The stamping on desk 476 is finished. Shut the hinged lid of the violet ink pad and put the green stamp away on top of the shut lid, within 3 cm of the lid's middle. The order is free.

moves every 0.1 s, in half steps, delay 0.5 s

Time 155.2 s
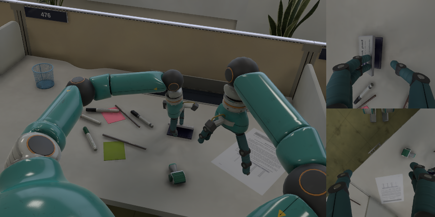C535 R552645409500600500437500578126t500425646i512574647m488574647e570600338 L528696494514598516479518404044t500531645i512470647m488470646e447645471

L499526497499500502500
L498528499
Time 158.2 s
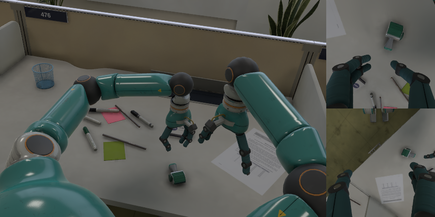C535 R552645409500600500437500578126t500425646i512574647m488574647e570600338 L526687459502600499414501449044t500531645i512470646m488470647e452642471

hold
hold
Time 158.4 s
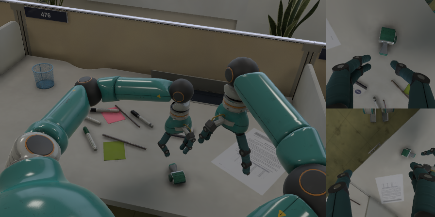C535 R552645409500600500437500578126t500425646i512574647m488574647e570600338 L525689454501600499408501460044t500531645i512470646m488470647e453644470

L499512497
L497524493
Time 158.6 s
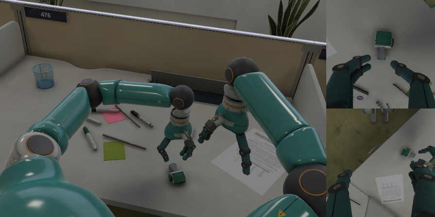C535 R552645409500600500437500578126t500425646i512574647m488574647e570600338 L525692451500600500405500467044t500531645i512470646m488470647e454645470

L497536493500502500500
L498540496
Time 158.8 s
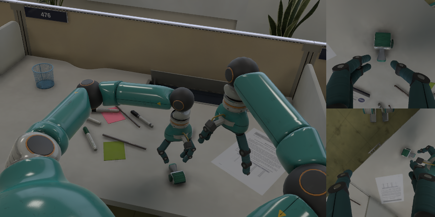C535 R552645409500600500437500578126t500425646i512574647m488574647e570600338 L525693450500600500405500470044t500531645i512470646m488470647e454646470

L499536497
L500526500
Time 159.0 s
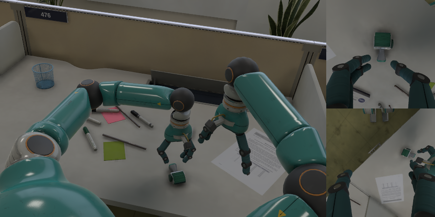C535 R552645409500600500437500578126t500425646i512574647m488574647e570600338 L525693450500600500405500470044t500531645i512470646m488470647e454646470

L500514500
hold
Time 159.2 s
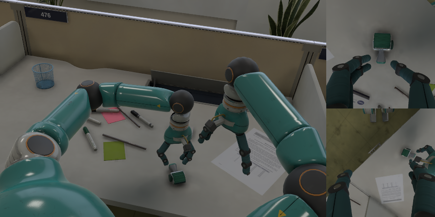C535 R552645409500600500437500578126t500425646i512574647m488574647e570600338 L525696450500600500405500470044t500531645i512470646m488470647e454647470

hold
hold
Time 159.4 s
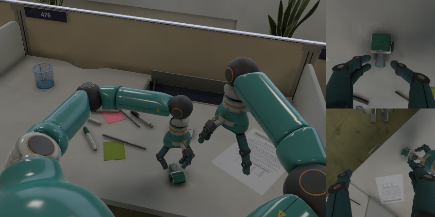C535 R552645409500600500437500578126t500425646i512574647m488574647e570600338 L525700449500600500404500471044t500531645i512470646m488470647e453649470

Lt500496500i500505500m500506499
hold
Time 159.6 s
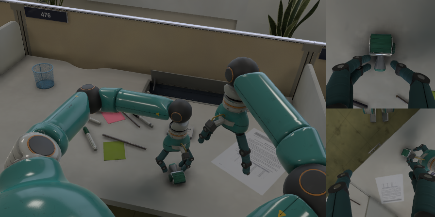C535 R552645409500600500437500578126t500425646i512574647m488574647e570600338 L525703449500600500404500471044t500531645i512470646m488470647e453650470

Lt500496500
Lt500496500i500504500m500505500
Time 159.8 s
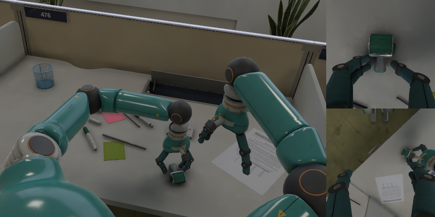C535 R552645409500600500437500578126t500425646i512574647m488574647e570600338 L525704449500600500404500471044t500531645i512470646m488470647e453650470

Lt500496500i500504500m500504500
Lt500496500i500504500m500504500
Lt500496500i500504500m500505500
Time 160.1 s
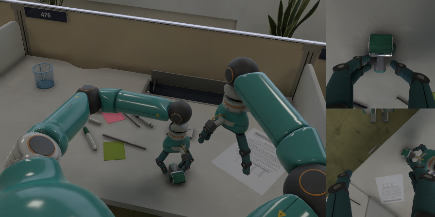C535 R552645409500600500437500578126t500425646i512574647m488574647e570600338 L525704449500600500404500471040t500529645i512472646m488473647e453650470

Lt500496500i500504500
Lt500496500i500504500m500504500
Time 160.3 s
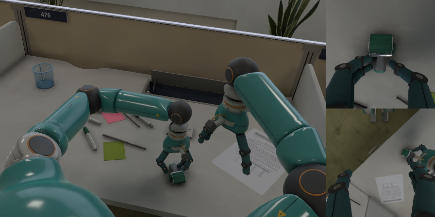C535 R552645409500600500437500578126t500425646i512574647m488574647e570600338 L525703449500600500404500471035t500527645i512475646m488476646e453650470

Lt500501500i500504500m500499500
Li500504500
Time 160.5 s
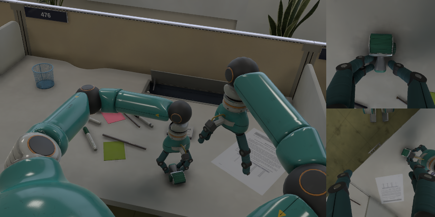C535 R552645409500600500437500578126t500425646i512574647m488574647e570600338 L525703449500600500404500471030t500525645i512477646m488478646e453650470

Li500505500
hold
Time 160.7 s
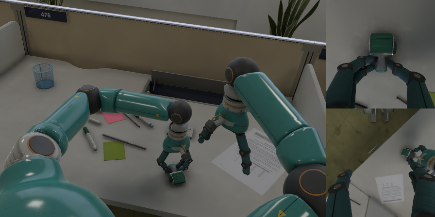C535 R552645409500600500437500578126t500425646i512574647m488574647e570600338 L525703449500600500404500471025t500522645i512479646m488481646e453650470

Li500505500
Li500505500
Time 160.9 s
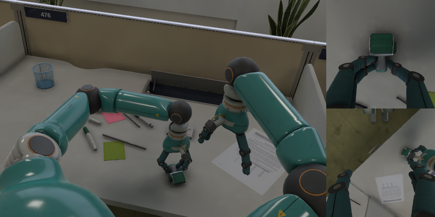C535 R552645409500600500437500578126t500425646i512574647m488574647e570600338 L525703449500600500404500471023t500521645i512481646m488481647e453650470

Li500505500
Lt500496499i500502499m500503499
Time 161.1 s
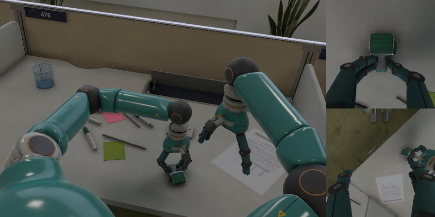C535 R552645409500600500437500578126t500425646i512574647m488574647e570600338 L525703449500600500404500471023t500523645i512484646m488480647e453650470

Lt500491497i500504497m500506498
Lt500492498i500503498
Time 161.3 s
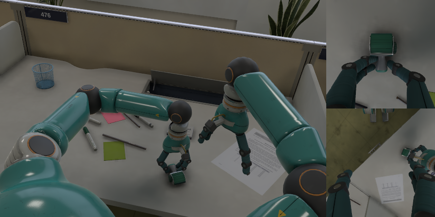C535 R552645409500600500437500578126t500425646i512574647m488574647e570600338 L525703449500600500404500471023t500523645i512486646m488480647e453650470

Li500504498
Lt500493498i500506498m500506499
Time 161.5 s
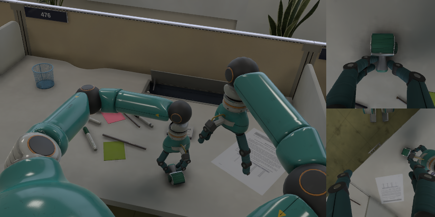C535 R552645409500600500437500578126t500425646i512574647m488574647e570600338 L525703449500600500404500471022t500523645i512488647m488480647e453650470

hold
Lt500492498i500507498
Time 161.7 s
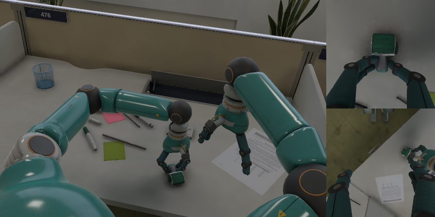C535 R552645409500600500437500578126t500425646i512574647m488574647e570600338 L525703449500600500404500471020t500522645i512488647m488481646e453650470

L500492500m500507498
L500478500t500491497
